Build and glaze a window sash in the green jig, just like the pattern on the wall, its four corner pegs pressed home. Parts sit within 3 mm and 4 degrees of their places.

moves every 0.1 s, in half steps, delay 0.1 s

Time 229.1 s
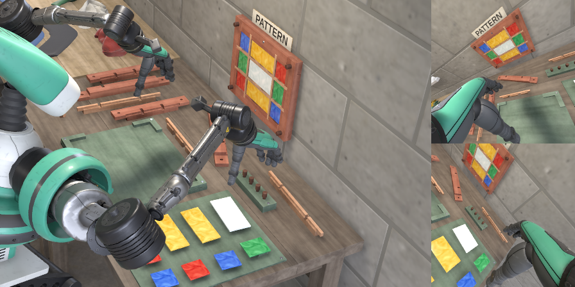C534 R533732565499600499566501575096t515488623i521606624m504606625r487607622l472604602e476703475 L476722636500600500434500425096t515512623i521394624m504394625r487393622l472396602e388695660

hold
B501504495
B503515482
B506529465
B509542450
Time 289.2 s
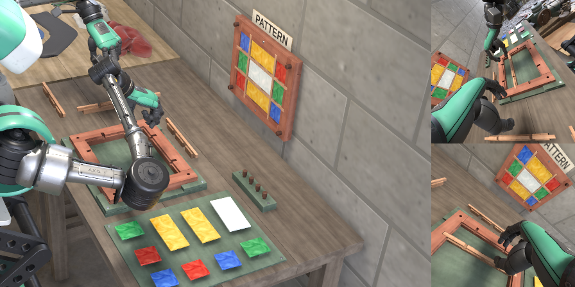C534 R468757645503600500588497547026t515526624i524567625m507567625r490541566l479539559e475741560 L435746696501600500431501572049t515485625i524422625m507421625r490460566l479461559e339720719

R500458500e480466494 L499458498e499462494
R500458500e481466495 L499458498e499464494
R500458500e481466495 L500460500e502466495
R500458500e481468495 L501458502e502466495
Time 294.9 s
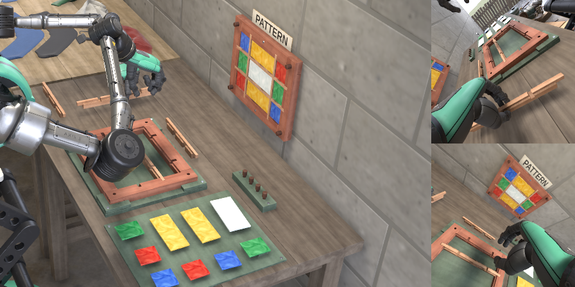C534 R468733645502600499588499547026t515526624i524567625m507567625r490541566l479539559e461723559 L445777712499600500447500585011t514469625i525444626m506442625r490460561l479461555e358720707

L507486431500462500500
L510492432499462498500
L508498433499462498500t504479493r499499498l500499499
L508500433499462498500
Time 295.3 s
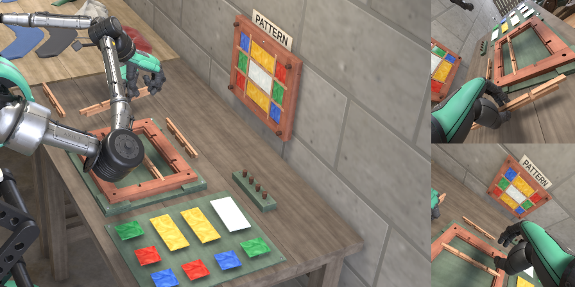C534 R468733645502600499588499547026t515526624i524567625m507567625r490541566l479539559e461723559 L447773698499600500426499567011t514469625i525444626m506442625r491460558l479461553e348718709

L508498433500462500500
L508498433498462501500r500499499l500499499
L508498433497462499500
L508498433499462498500
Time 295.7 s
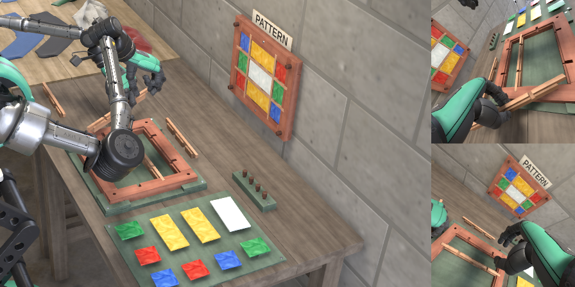C534 R468732645502600499588499547026t515526624i524567625m507567625r490541566l479539559e461723559 L448773684499600500410499544011t514469625i525444626m506443625r490459557l478460552e345718709

L508500433500462500500t504479493m500508496r500498499l500499499
L510500432500462500500
L508498433500462500500
L508498433500460500500
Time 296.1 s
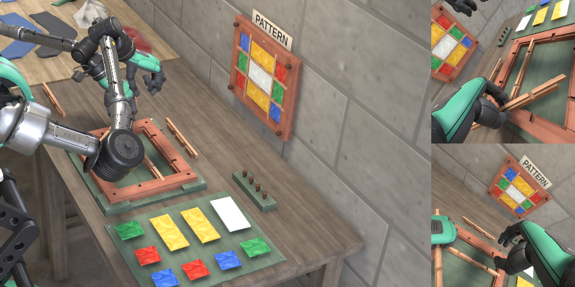C534 R468732645502600499588499547026t515526624i524567625m507567625r490541566l479539559e461723559 L450773670499600499402500518011t515469625i525444626m507442625r490457556l478458551e347723707

L508498435500460500500
L508500433500462500500e546542466
L508500433500462500500e551540462
L510498434502462499500t505479493i496513495m499508497
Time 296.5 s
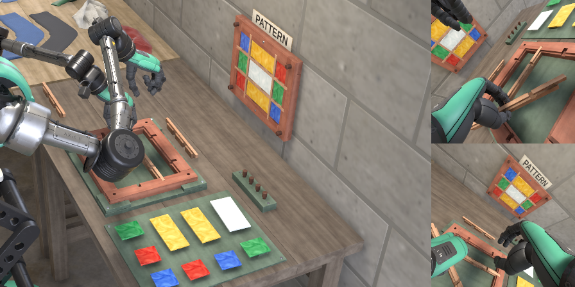C534 R468733645502600499588499547026t515526624i524567625m507567625r490541566l479539559e461723559 L451773656499600499401499489011t515469625i525444626m507443625r490457556l478458551e355732700

L508498435502462499500
L507502436500464500500
L504514446500470500500
L504524459501478502500
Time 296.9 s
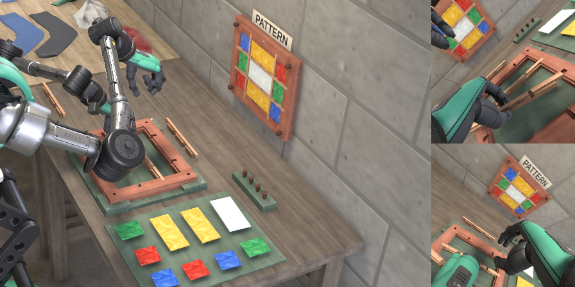C534 R468732645502600499588499547026t515526624i524567625m507567625r490541566l479539559e461723559 L453773642500600499407500463011t515469625i524444626m507443625r490457556l478458551e366740690

L501520478501488502500
L501508493
hold
hold
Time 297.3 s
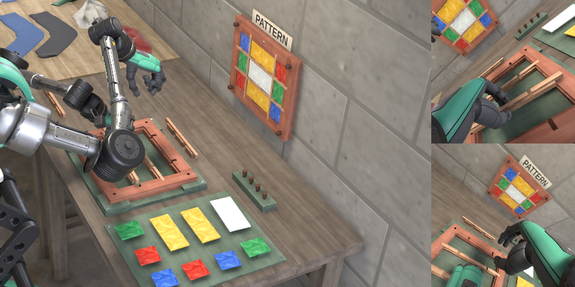C534 R468732645502600500588499547026t515526624i524567625m507567625r490541566l479539559e461723559 L453777636500600499412499453011t516469625i524444626m507443625r490457556l478458551e370744683

hold
hold
L501502502500496496500
L500504504501494493500
L500504504502496495500
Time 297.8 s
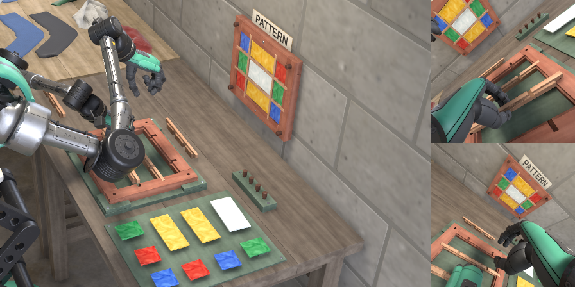C534 R468733645502600500588499547026t515526624i524567625m507567625r490541566l479539559e461723559 L454777637502600500412501452011t516469625i524444626m507443625r490457556l478458551e369744683

hold
hold
hold
L499500498500498500500
hold
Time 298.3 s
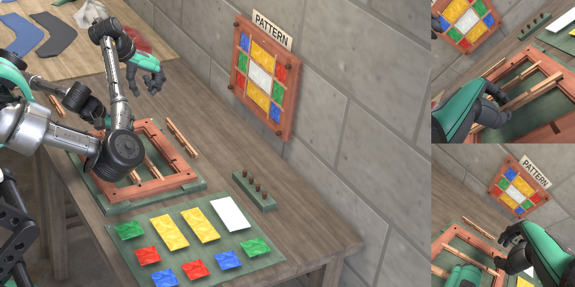C534 R468733645502600500588499547026t515526624i524567625m507567625r490541566l479539559e461723559 L454778637503600500413503451011t516469625i524444626m507443625r490457556l478458551e369744683

L500508500
L500514500
L500518500i497514494m499506497
L500518500
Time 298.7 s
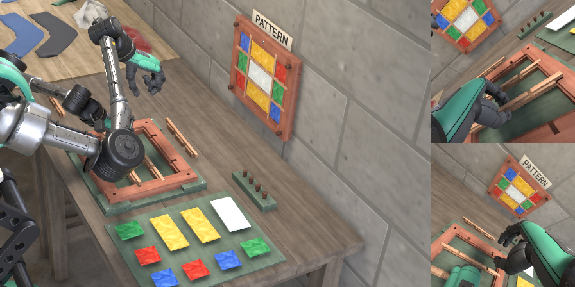C534 R468733645502600500588499547026t515526624i524567625m507567625r490541566l479539559e461723559 L454780637503600500413503450011t516469625i524444626m507443625r490457556l478458551e368745683

hold
hold
L500500500
hold
L499498498
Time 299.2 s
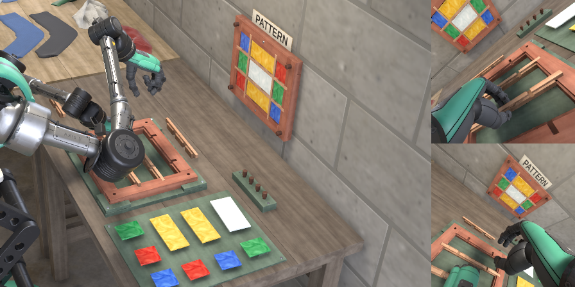C534 R468732645502600500588499547026t515526624i524567625m507567625r490541566l479539559e461723559 L454782637503600500413503450011t516469625i524444626m507443625r490457556l478458551e368745683

L499488498
L500480500
L500476500
L500476500e510490507
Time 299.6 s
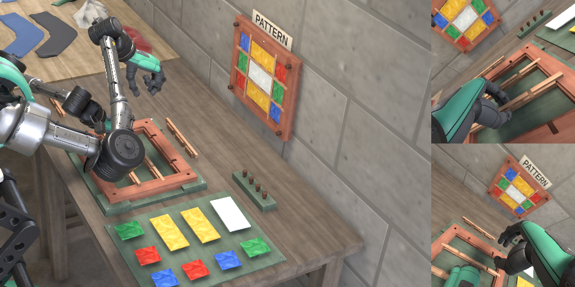C534 R468733645502600500588499547026t515526624i524567625m507567625r490541566l479539559e461723559 L454780637503600500413503450011t515469625i524444626m507443625r490457556l478458551e368745683

L500484500
hold
hold
hold
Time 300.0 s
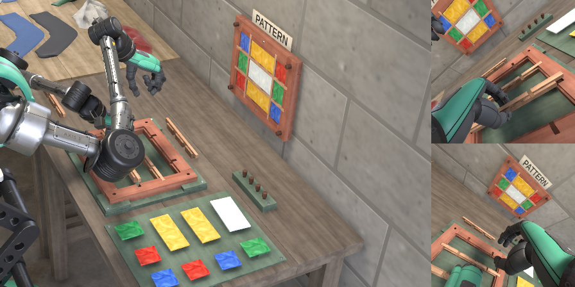C534 R468733645502600500588499547026t515526624i524567625m507567625r490541566l479539559e461723559 L454777637503600500413503450011t515469625i524444626m507443625r490457556l478458551e369744683

L500508500501500502500
L500518500
L500524500
L500522500
L499514498i496515494m499506498
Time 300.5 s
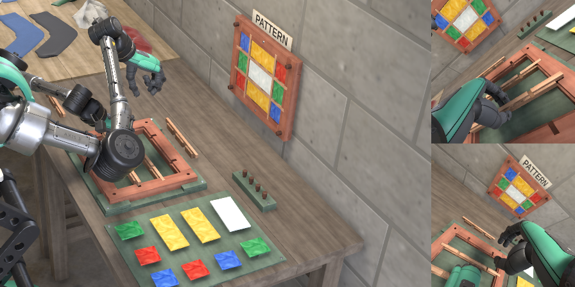C534 R468733645502600500588499547026t515526624i524567625m507567625r490541566l479539559e461723559 L454780637502600501413502450011t515469625i524444626m507443625r490457556l478458551e369745683

hold
hold
hold
R518500481500492500500 L498504501t503489497i499508497m500503498
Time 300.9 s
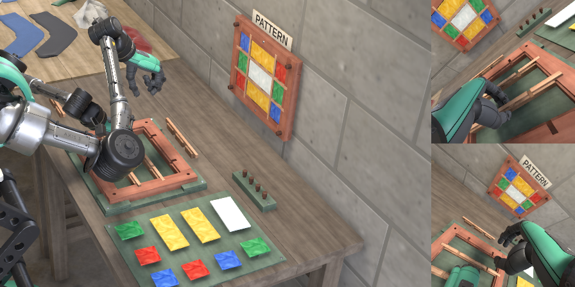C534 R468732645502600500588499547026t515526624i524567625m507567625r490541566l479539559e461723559 L454782637502600501413502450011t515469625i523444626m506443626r490457556l478458551e368745683

R537502460500482500500 L498510501t501500500i501500500m501500500
R557504440501472502500 L500508500t500501500i500499500m500499500
R566508432501468502500 L502498499t500502500i499499500m500498500
R570512425501466502500 L500476500t500502500i499498500m499498500
